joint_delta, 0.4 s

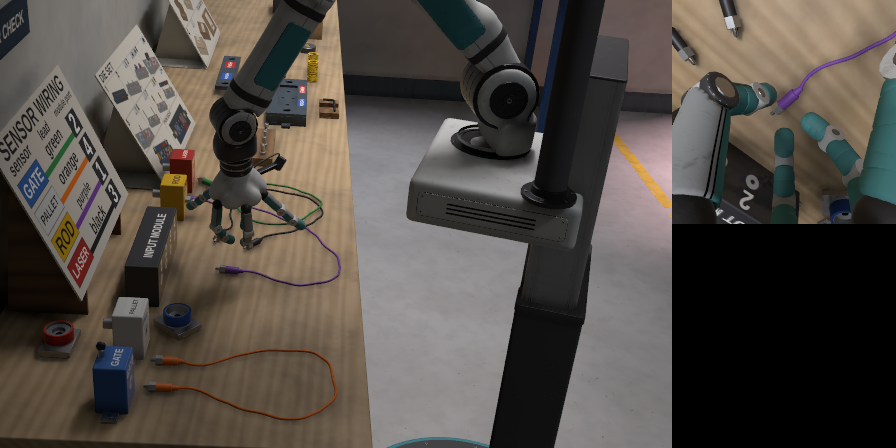R joints -24 35 116 -20 35 -53, 492 135 91, 1 -21 -98, -6 98 -21, 30, tips 0 -23 146, 110 -35 132, 13 19 147, -13 19 146, -113 -37 129. Torso joints 790. Base. Camera -67 1551 902, 23 -86 -46, -96 -29 7

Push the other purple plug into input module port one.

R497512493496494502501t500500501i504499496m500500500r500501501l500501500 B500500500
